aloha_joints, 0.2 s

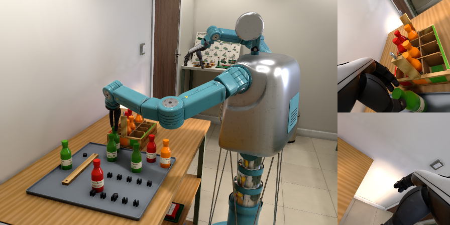R joints 126 57 -101 115 80 -77 60, 493 -244 323, 0 0 -100, 100 0 0, 96, tips 15 -12 123, 21 106 124, 4 106 125. L joints 49 67 -36 83 93 -67 -35, 511 427 135, -1 0 -100, -78 63 1, 28, tips 15 -26 124, 21 -69 125, 4 -68 126. Torso joints 345. Base. Camera -379 1369 664, 51 -79 -33, -83 -55 4
[0.857, 1.173, -0.633, 1.456, 1.623, -1.162, -0.605, 0.29, 0.015, -0.026, 0.124, 0.021, -0.069, 0.125, 0.004, -0.068, 0.126, 2.207, 0.995, -1.763, 2.010, 1.394, -1.342, 1.041, 1.00, 0.015, -0.012, 0.123, 0.021, 0.106, 0.124, 0.004, 0.106, 0.125, 0.345, 0.000, 0.000, 0.000]

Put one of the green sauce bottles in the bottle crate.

[0.845, 1.172, -0.633, 1.454, 1.622, -1.149, -0.611, 0.21, 0.015, -0.030, 0.124, 0.021, -0.065, 0.125, 0.004, -0.062, 0.126, 2.207, 0.995, -1.763, 2.009, 1.394, -1.341, 1.040, 1.00, 0.015, -0.012, 0.123, 0.021, 0.106, 0.124, 0.004, 0.106, 0.125, 0.345, 0.000, 0.000, 0.000]
